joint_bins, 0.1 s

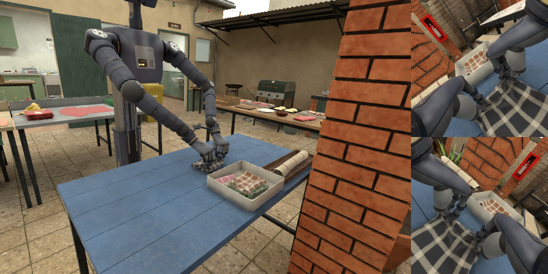R joints 57 5 -118 66 1 -42 113, 529 63 47, 12 17 -98, 96 24 16, 0, tips 14 35 124, 21 50 125, 1 51 125, -13 47 122, -28 49 109. L joints 38 39 -84 80 -2 -23 79, 531 157 46, 12 -17 -98, -95 28 -16, 0, tips 16 -36 125, 21 -50 126, 9 -51 127, -13 -47 121, -27 -49 109. Torso joints 905. Base. Camera 1106 -750 529, -56 76 -32, 79 61 4

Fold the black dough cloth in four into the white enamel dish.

125 126 128 121 123 131 131 0 128 128 128 128 128 128 128 128 128 128 128 128 128 128 128 127 125 129 122 126 132 129 0 128 128 128 128 128 128 128 128 128 128 128 128 128 128 128 128 128 128 128
